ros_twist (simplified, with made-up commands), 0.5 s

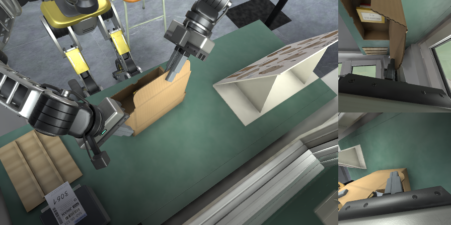R 608 -153 150, 13 50 -85, 7 -86 -50, 0. L 564 0 223, 25 -70 -67, 96 9 27, 2. Base. Camera 788 -218 663, -29 32 -90, 58 81 11

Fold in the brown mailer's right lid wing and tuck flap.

right_twist: {linear: {x: -0.073, y: -0.008, z: 0.001}, angular: {x: 0.02, y: -0.16, z: -0.10}}
right_gripper: {position: 0.000}
left_twist: {linear: {x: -0.001, y: -0.001, z: -0.003}, angular: {x: 0.01, y: -0.06, z: -0.02}}
left_gripper: {position: 0.000}
cmd_vel: {linear: {x: 0.000, y: 0.000}, angular: {z: 0.000}}
